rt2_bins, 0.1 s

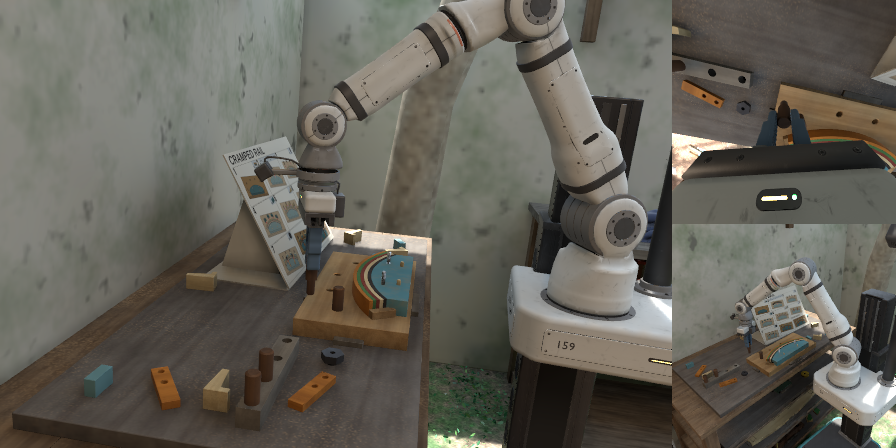R 287 -474 158, 0 0 -100, -92 -40 0, 19. Base. Camera 1165 -223 457, -94 -23 -25, -26 96 7

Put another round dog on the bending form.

0 107 128 128 128 128 120 255 128 128 128
